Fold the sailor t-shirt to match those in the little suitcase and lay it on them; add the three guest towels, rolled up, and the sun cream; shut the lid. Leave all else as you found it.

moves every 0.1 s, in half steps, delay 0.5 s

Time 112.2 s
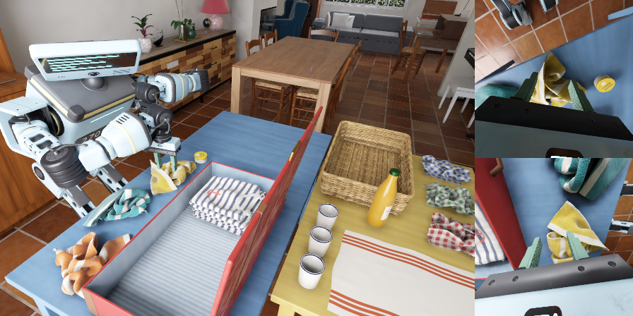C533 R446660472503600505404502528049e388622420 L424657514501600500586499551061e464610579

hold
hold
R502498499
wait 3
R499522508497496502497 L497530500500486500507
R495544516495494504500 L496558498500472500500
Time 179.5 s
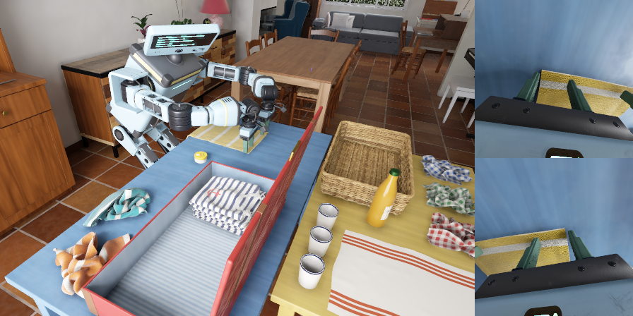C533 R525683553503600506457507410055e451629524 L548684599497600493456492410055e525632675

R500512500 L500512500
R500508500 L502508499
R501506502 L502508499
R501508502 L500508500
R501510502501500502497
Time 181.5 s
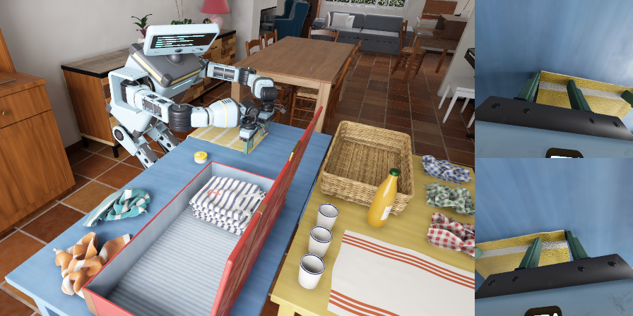C533 R525685553504600506456507410046e451630524 L548686598498600493456493410045e525633675

R504508512500500500490 L495504489500500500490
R505508511501500502490 L495506489500500500490
R504508509501500502492 L496506491500498500490
R502508506500500500494 L498506494500498500494
R501508504500500500494 L499506496500500500494
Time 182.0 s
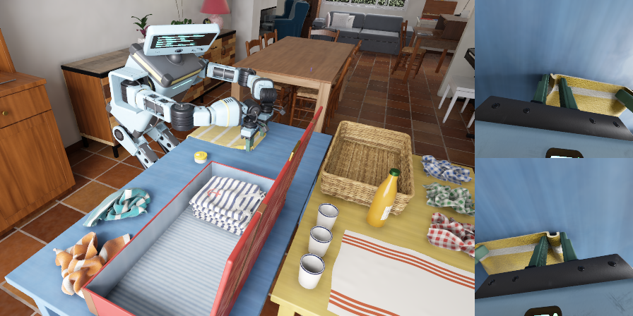C533 R527685557503600506456507410020e453631526 L546686595497600493456492411016e524633672

R501508502500500500495
R501508502501500502495
hold
hold
hold
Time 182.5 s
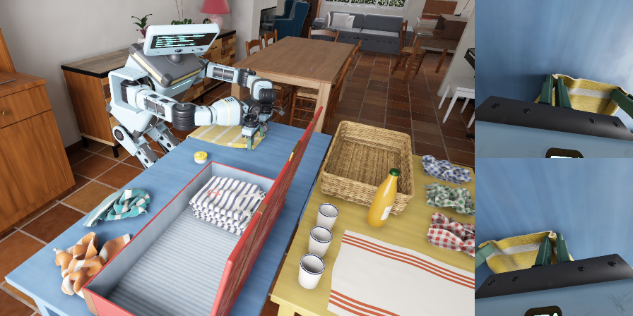C533 R528685559504600506456507411010e454631528 L545686593497600493457492410007e524633670

hold
R502498499498498501500 L500498500503500500500
R503488498500498500500 L500488503501500502500
R502480499508498497500 L498480504494500505490
R497476500517500493500 L497474502483500507500
R497474502520500490500 L497474502480500510500
R497476502522500489500 L495474504478500511500
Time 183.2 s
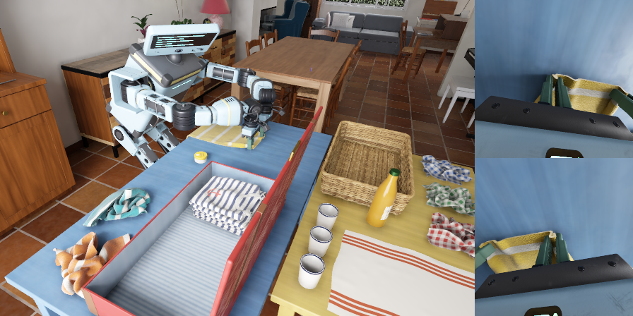C533 R528685559503600507456507411009e454631528 L545686593497600493457493410006e524633670

R497476502525502490500 L496476501477500512500
R494478502529502489500 L496480501473498514500
R494480502528502487500 L494480502472498516500
R497480502528504487500 L495478504472498516500
R495478504529504489500e470516475 L497478502473498517500
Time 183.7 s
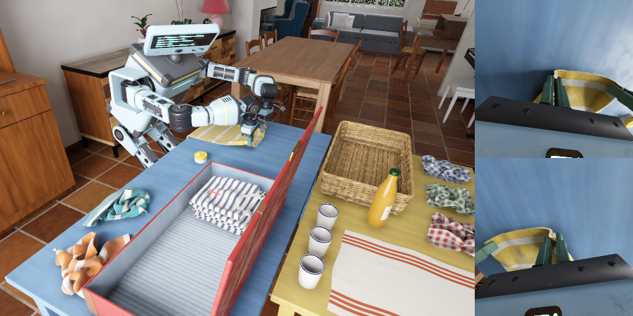C533 R528679559509598518458520412009e451631524 L545680594491598482457480412004e525633675

R495478504531502488500e468518476 L495480504473496517500
R494478505531502488500 L494478502473496517500
R494478505533504488500 L492478503470496520500e496522538
R494478505535504490500 L492476503468496521500
R492476503535504490500 L492476503470496520500
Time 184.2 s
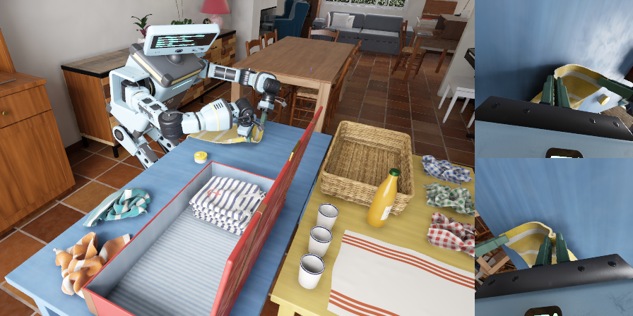C533 R526673559520589541459546421010e443635516 L543674594480589459463454419004e526638686

R492476503533504488500 L491476504470496520500
R492476503535504490500 L492474503471496521500
R492476506536504491500 L492476503471496521500
R492478506536504491500 L491478504470496524500
R492480506536504491500e476532498 L491480504470498524500
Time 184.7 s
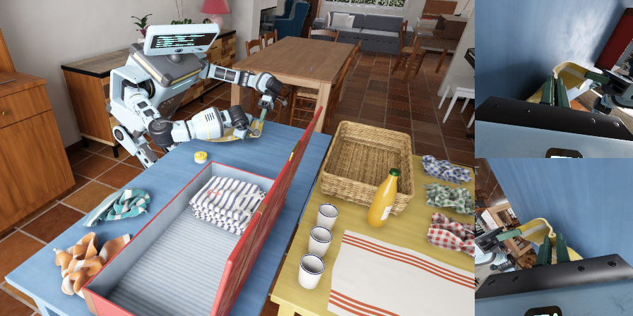C533 R525667560530570565463571440010e434642511 L542668595468570436476429434004e524644696

R491478504536504491500 L491480504470498524500
R491478504537504493500 L491478504472496526500e483534515
R492480503534502492500 L494480505475496523500
R496488501521502495500 L498488504485498513500
R498496501 L498496501494500505500
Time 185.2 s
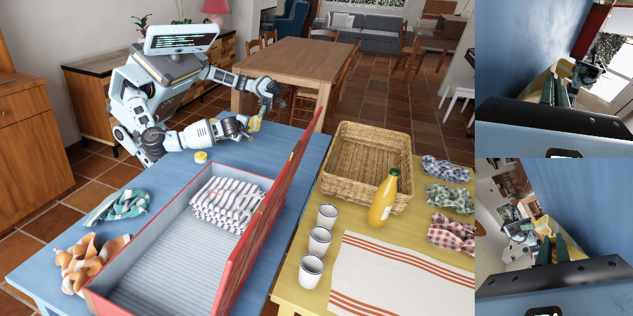C533 R522660562539542582469590468010e427652509 L539661596460543419494411456004e521654703

hold
hold
hold
hold
L500500500498500501500
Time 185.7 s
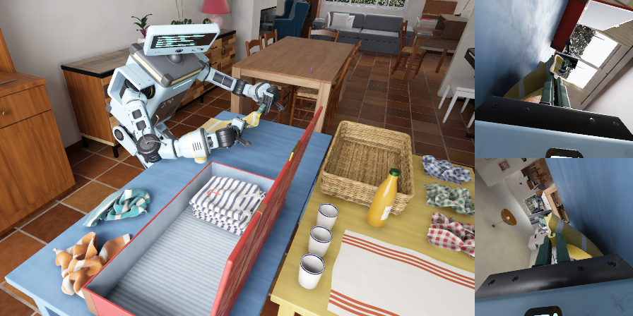C533 R520656562543517589474596494010e421660510 L538657597457518412511404475004e517662706

hold
hold
hold
hold
hold
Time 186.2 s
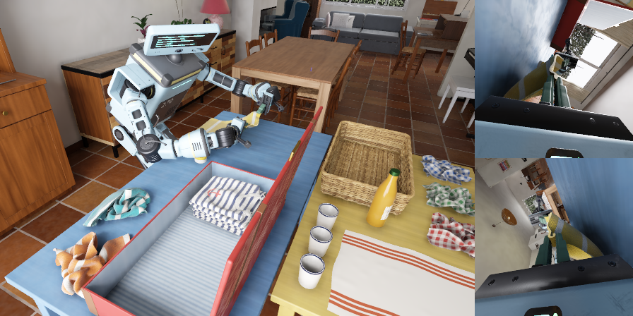C533 R520656562543517589474596494010e421660510 L538657597457518412511404475004e517662706

R498494494 L501496504
R496490491 L501490509498498501500
R494490492501500504500 L503490510501498504500
R494492492503500508500 L503492510503498508500
R494494492506502515500 L503492508506498515500
R495494494511506522500 L502492506509496523500
R496492498513506528500 L500494503514494529500
R498492501515506531500e499484491 L498494501516494533500
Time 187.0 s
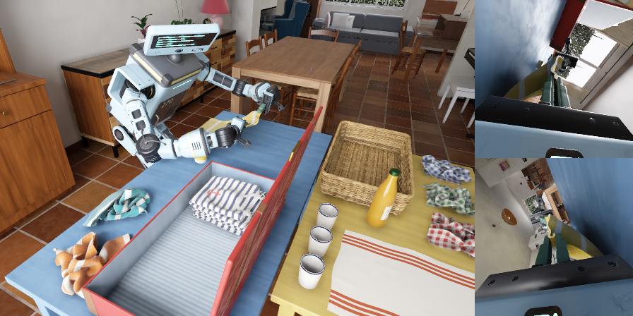C533 R520655561543517589474596494010e421660510 L538656598457517411512404476004e516662707

R500494500516506533500 L498494501518494534500
R499496498516506535500 L498494501518494534500e507482510
R499492498516506535500 L498492501516494533500
R498492501515508534500 L498492501518494534500
R498494501516508533500 L498494501518494534500
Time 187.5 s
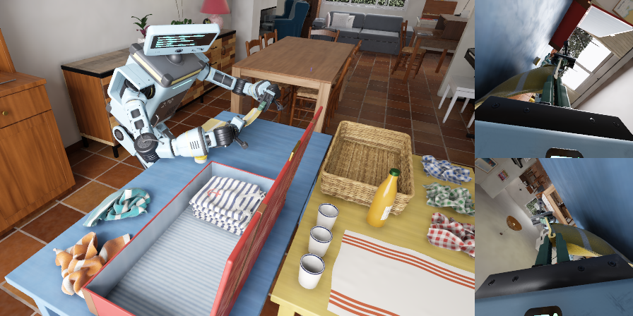C533 R518652560543518589455589503010e420657508 L538654600457517411531411468004e517660709

R498494501516506533500 L498494501518494534500
R498494501515506534500e498482494 L500492500518492534500
R500492500515506534500 L500492500518492534500
R499492498516508533500 L498494501516494533500
R497496500516508533500 L500496503516494533500e505484506
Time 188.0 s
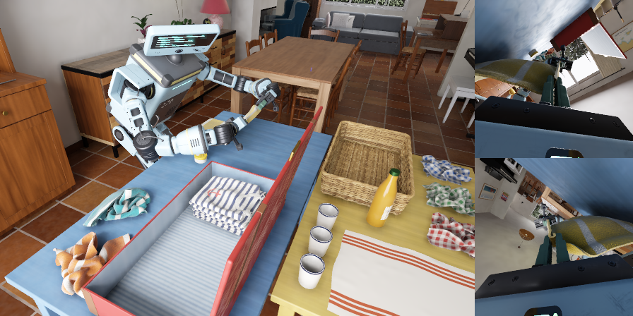C533 R518651560543518588430569520010e419654506 L538652600457517411559431458004e518657711

R498492501516506533500 L500494503518494534500
R498492501515506534500 L500492503518494534500
R500494500515506534500 L498494501516494533500
R499494498518506534500 L500492500516494533500
R497494500518506534500 L500492500518494534500
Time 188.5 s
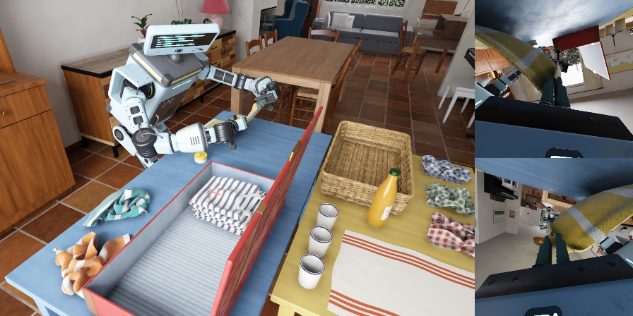C533 R518649560543518588415539534009e418651505 L537650600457517411579460454004e519653712

R497494500515508534490 L498494501518492534500e505482506
R500492500515508534500 L498494501516492533500
R500492500516506535500e501502502 L498492501516494533500
R498494501518506534500e502508503 L498494501518494534500e500502500
R498494501518508534500 L498492501518494534500
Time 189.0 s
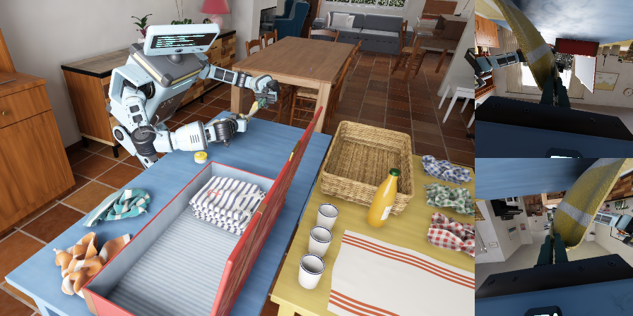C533 R518647560542517589409505542006e419648504 L537648601457517412589495455004e520650713

R497494500516508535500 L498494501518494534500
R499492498515506534500e500496500 L500492500518494534500
R500492500516506533500e502504503 L500494500518494534500e499504498
R500494500518506534500 L501494502516492533500
R498494501516506535500 L498496501516494533500
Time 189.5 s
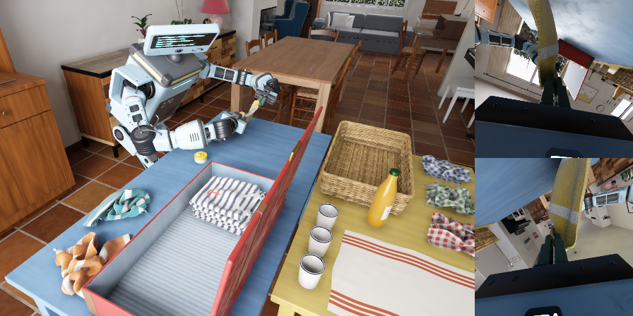C533 R517645561542518589415473546005e419648504 L537646601457517411589527462004e520648714

R498492501516508535500 L498490501518494534500
R498492501516508535500e499500498 L498492501518494534500e501498502
R497494500518506534500e500504500 L498494501518492534500e500502503
R498494501516506533500 L498494501518494534500
R500492500515508534500 L498492501516494533500
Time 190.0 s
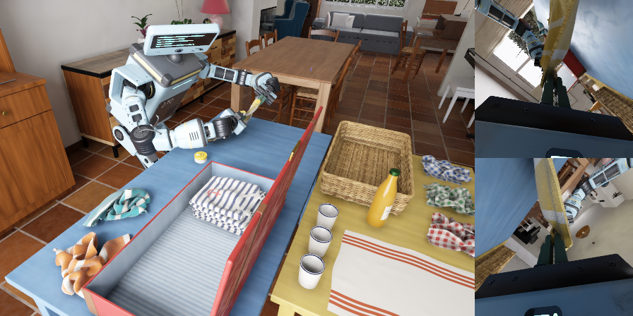C533 R517643561542518589434439544005e418646503 L537645601457517411575561476004e520647714

R500494500516508535500e500500500 L498494501516494533500e500500500
R497494500518506534500 L500494500518492534500
R498494501518506534500 L500494500518492534500
R498492501516506535500 L498492501518494534500
R498492501516506535500 L498494501518494534500e499502498
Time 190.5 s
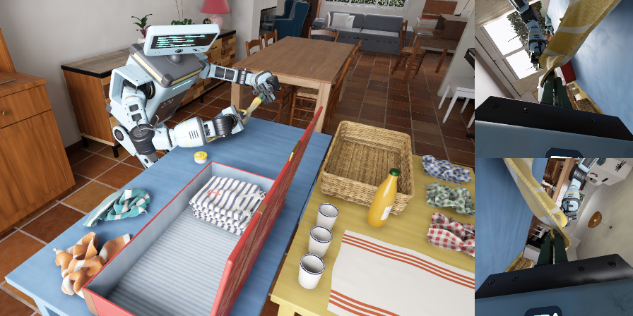C533 R517642561543518589457417537005e418646503 L536643601457517411555583489004e521646715

R500494500516508533500e501504502 L500494500516494533500
R500498500510506520500 L500496500510496520500
hold
hold
hold
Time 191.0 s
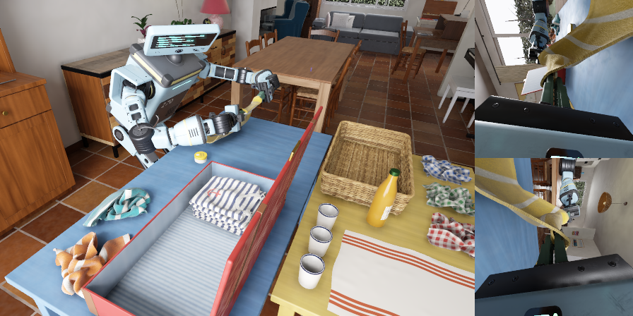C533 R516640561542518589489404525005e418644502 L536641601457518411526596506004e521645715

hold
hold
hold
hold
hold
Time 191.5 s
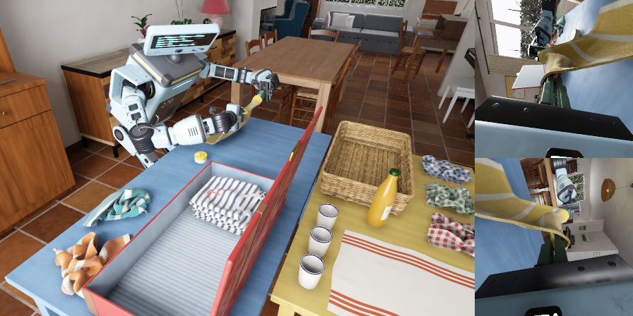C533 R516639561543518588504402518005e418644502 L536640601457517411511598514004e521645715

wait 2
R499496498508502514500 L498498501507498517500
R499492498514506529500 L498494501515496531500
R499490498518508534500 L498492501518494534500
R497492500518506534500e500504500 L498492501516492533500e499504498
R499494498518506534500e501506502 L498492501516492533500
R500494500516506535500 L500494500518494534500
R500492500516508535500 L500492500518494534500
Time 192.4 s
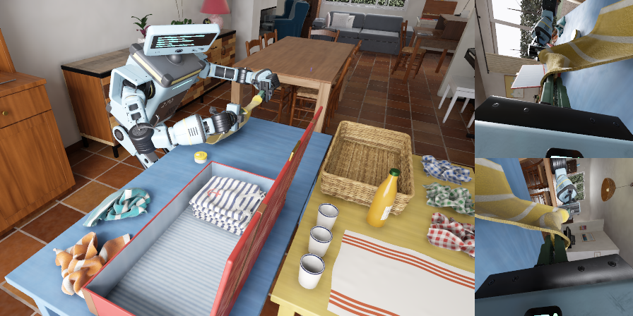C533 R516639561543518589508402516005e418644502 L536640601457517411506599516004e521645715

R498492501518508534500e500502500 L498492501518494534500e500502497
R498492501516506533500e501504502 L498492501516494533500
R500494500516506533500 L498494501516494533500
R499494498516506535500 L500492500518494534500
R497492500516508535500e500500500 L498494501518494534500e500504497
